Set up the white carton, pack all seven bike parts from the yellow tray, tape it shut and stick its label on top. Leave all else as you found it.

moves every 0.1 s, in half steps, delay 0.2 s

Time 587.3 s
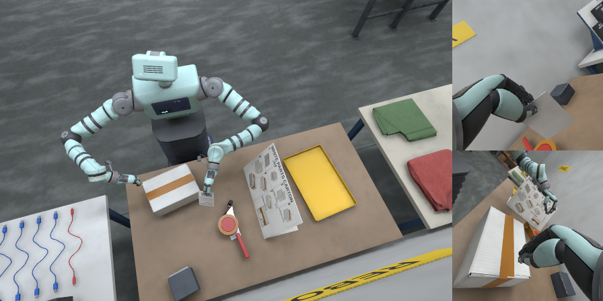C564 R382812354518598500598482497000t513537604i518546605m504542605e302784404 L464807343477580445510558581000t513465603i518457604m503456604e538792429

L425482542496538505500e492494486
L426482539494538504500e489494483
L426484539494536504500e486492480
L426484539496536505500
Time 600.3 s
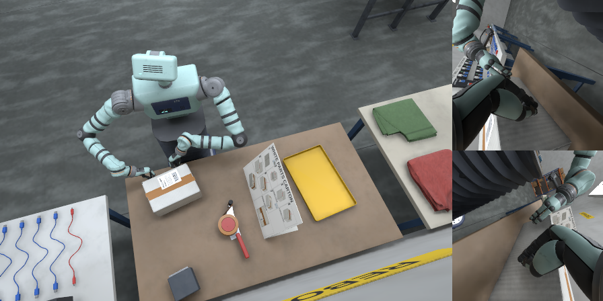C564 R386852377529592474590482539000t509536600i518536603m503541605e301812427 L421852394513593465595498531000t511466604i518460605m503459605e511813417

Lt501496499
Rt502512496i499492497m501495498 Lt501497499
Rt504524488i497484491m501491494 Li500499500
Rt505528485i496483490m501490493
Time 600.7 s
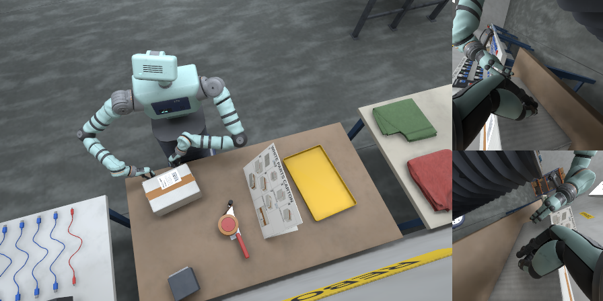C564 R386852376529592474590482539000t510532601i521539604m503541605e301812427 L421852394513593465595498531000t512466605i518460605m504459605e510813417

Rt503518491i498490494m501492495
Rt503509496i501495498m500494497
Rt502501499i503501501m501497499
Rt502494502i504506503m502500501
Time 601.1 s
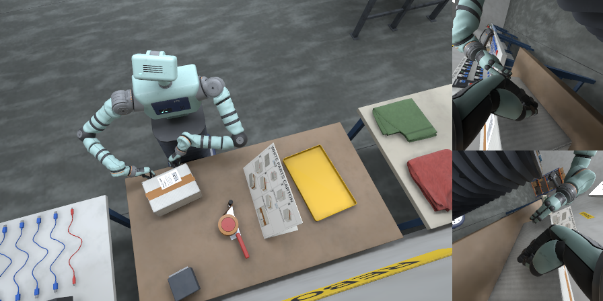C564 R386852377529592474590482539000t508538600i515534602m502541605e301812427 L420852394513593465595498531000t512466605i518460605m504459605e510813417

Rt502493502i505506502m501500500
hold
Ri501503501 L502498501
R504496495t502506498i500498499m500497498 L507498494
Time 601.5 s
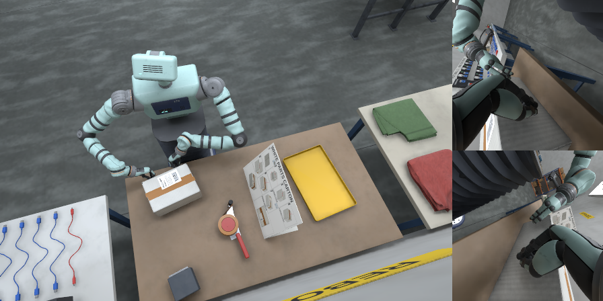C564 R386852377529592474590482539000t510532601i519538604m503541605e301812427 L420852394513593465595498531000t512466605i518460605m504459605e510813417

R509496486t503520492i498490495m501493496 L510496485
R511498481t505528485i497484490m501490494 L510496478
R508498479500502500500t504521489i499487492m501492495 L509498476
R506496477500504500500t504512494i502494497m500495497 L510498472
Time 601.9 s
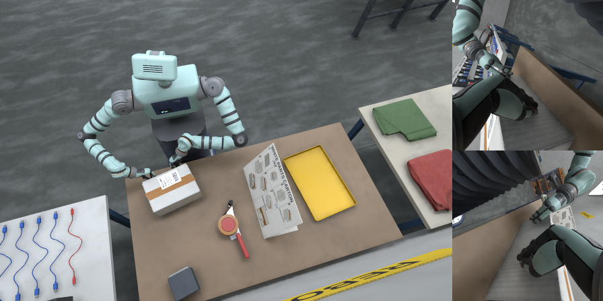C564 R387852374529592474590482539000t509536600i516534602m504540604e302812424 L422852391513593465595498531000t512466605i518460605m504459605e512811417

R508496473500504500500t502504499i503500501m499497499 L511498466500502500500
R509498465500506500500t502496501i504505502m499500500 L512498455t500497498
R512498457500508500500t502493502i505506503m500501501 L515498444
R513496447497510501500 L519496432501502498500t500496498
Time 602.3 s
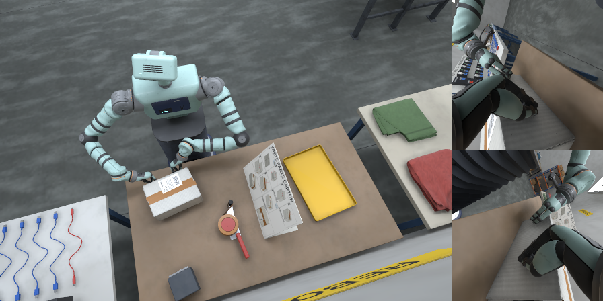C564 R388852367529592473592482536000t509536600i518536603m503541605e305813420 L424852383513593465595498530000t512467604i518460605m504460605e513807415

R514496439497510501500 L519496426
R515496437500510500500t502506498i500498499m500497498 L520496424500502500500
R515496435500512500500t503520491i498488494m501492495 L520498422500502500500
R518496430498512499500t505528485i497483490m501489493 L522498418501502498500
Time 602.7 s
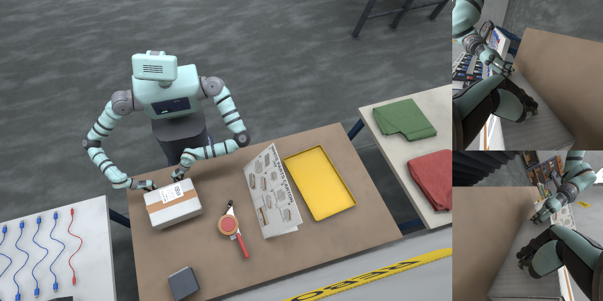C564 R391852354526592471594482529000t510531601i520538604m503542605e311815412 L428852367514593466596496528000t511467604i518460605m504460605e513801411

R518496428498512499500t504521489i499487492m501492495 L521498414499502497500
R518496430499512502500t504512495i502494497m500495497 L521496416498502499500
R516496433499512502500t503504499i503500501m499497499 L520496422498502499500
R515496442498510499500t502496501i504505502m499500500 L517496432
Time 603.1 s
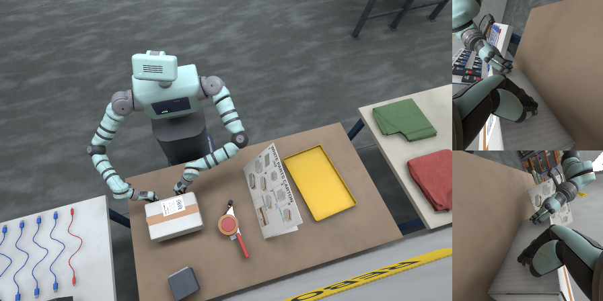C564 R395852337524592469596482520000t508537600i516534602m504541605e320815402 L433853348514593466596495527000t511467604i518460605m504460605e509795406

R512496449498510499500t502493502i505506502m500501501 L516496440498502499500
R511496459497508501500 L512496451
R509496469497506501500 L509496463
R503490497t501499501m500499500 L505490493
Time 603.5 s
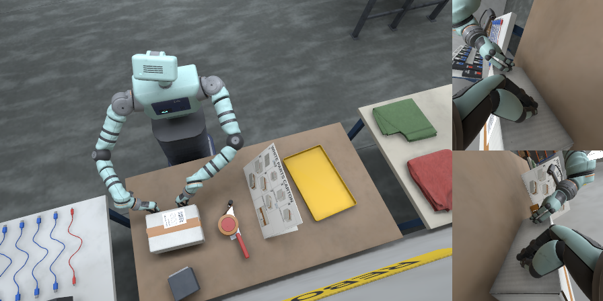C564 R398852325522592467597482514000t509532601i519537604m503542605e328815396 L436852333514593465597495525000t511467604i518460605m504460605e503793403

R496478528t503513495i499494497m500495497 L496480528
R494460538t505525488i498486492m501490494 L494460538
R495440530500500500500t505527486i497486492m501490494 L497440531
R498418523t503516492i499494496m501494496 L497420525
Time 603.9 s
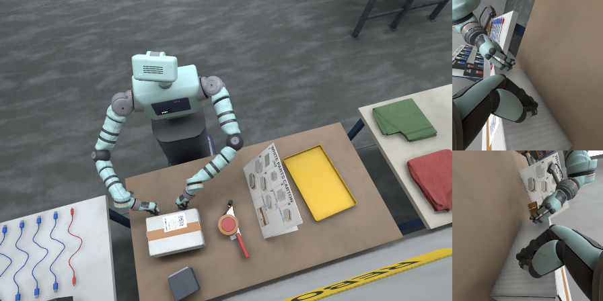C564 R398848328521592466598483512000t510536600i518534602m503540604e324813397 L436848335514592465597495525000t511466604i518460605m504459605e505791403

R498404523t502507497i502498499m500496498 L498404523
R499428519t502499500i503503501m500498499 L497426518
R501468509t501492502i504507503m500500501 L498468510
Ri501507503 L501492503
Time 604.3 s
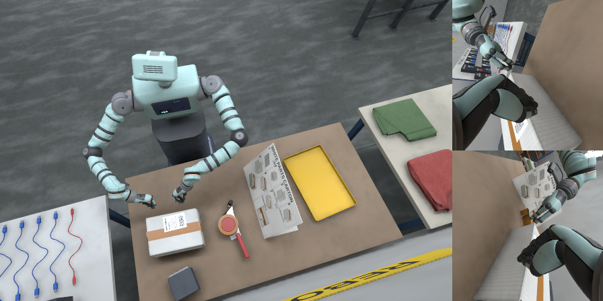C564 R397831332521592466598483512000t510537600i519534602m503541605e318805396 L435831340514592465597495525000t511466604i518459605m504459605e510781403

Rt500494502
Rt501505499i499496499m501497498
Rt504520492i497486493m501492495
Rt505529485i496480489m501489493 Lt501496499
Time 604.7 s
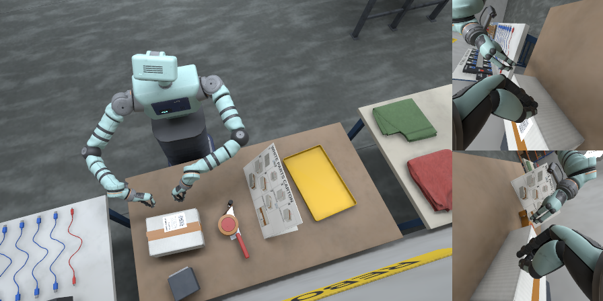C564 R397831332521592467598482512000t510532602i520540605m503541605e318805396 L435830340514593465597495525000t511466604i518459605m504459605e510780403

Rt504521489i499486492m501492495 L502496505
R501496503t504512494i502493496m501495497 Li500500499
Rt503504498i502499500m499497498
Rt502496501i504504502m498499500
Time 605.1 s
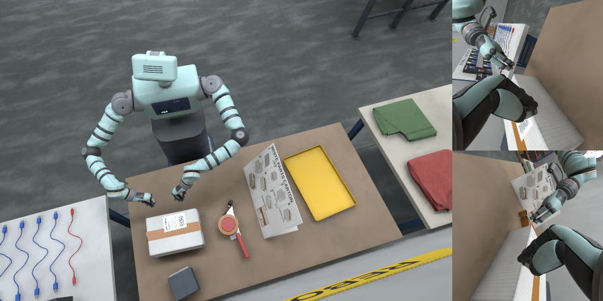C564 R397830332521592467598482512000t508537600i515535602m505542605e318805396 L435830340514593465597495525000t512466604i518459605m504459605e510780403

Rt502493502i505506503m500500501
R501492503 L501494503
R500480504m500500499e504490500 L501482503e493486502
R500464504t502506498i499496498m500497498e506470502 L500466504e491476507
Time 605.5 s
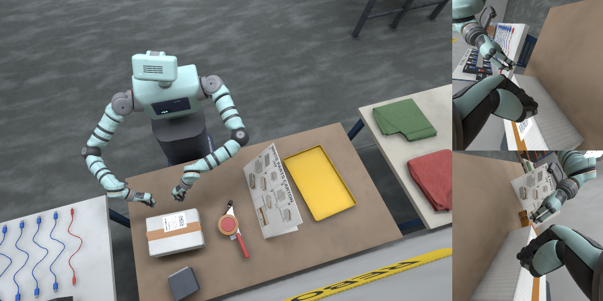C564 R397830332521592467598482512000t510532601i520540605m503542606e318804396 L435830340514593465597495525000t512466604i518460605m504459605e510780403

R500452504498500499500t503520491i497486493m501493495e506452502 L500450504498500499500e490470511
R502446505t505528485i496481489m501490494e506448500 L500444504t500496499e490468511
R501452503t504520490i499486492m501492495e508454501 L503452503e488468510
R502458501t504512495i501492496m500494497e510458502 L503460503e488470510
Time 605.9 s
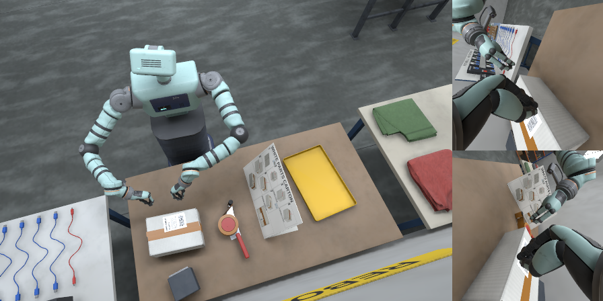C564 R397820333521592466598482513000t509537600i516536603m504541605e318795397 L435820340515592464597495525000t511466604i518460605m504459605e509773405

R502460501t503504498i502499500m499497498e510458502 L502460501e488470510
R502460501t502496501i504504502m500499500e510458502 L502462501e488472510
R501462503t502493502i504506503m500501501e510460502 L501464503500500500500e486474510
R503472503502500501500e511466504 L500472504e486480510
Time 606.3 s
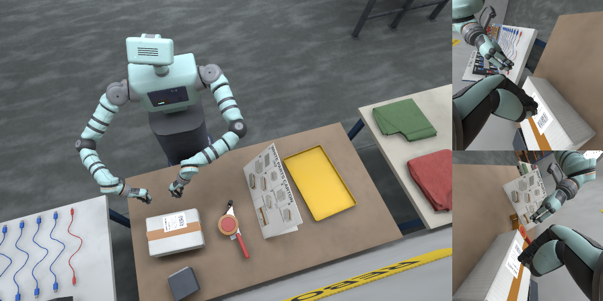C564 R397811332521592466598482513000t509536600i518537604m503541605e319785398 L435811340515592464597495525000t511466604i518460605m504459605e507766407

Re510482502 L501486503500500500500e489494507
Rt501508498i499494498m500496498 Le493506502
Rt503521491i498486493m501492495 L502500501i501499500
Rt505528485i497482489m501489493 L502496501500500500500
